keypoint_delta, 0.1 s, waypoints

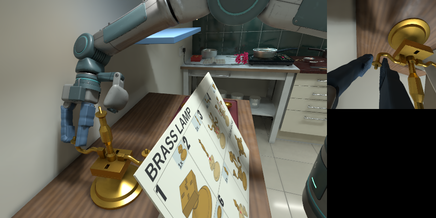R -231 267 364, -12 80 -58, 98 -1 -22, 23. Base. Camera 412, -2 45 89, 100 5 0

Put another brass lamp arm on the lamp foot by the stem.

R500504500522499494478500504 B500501500
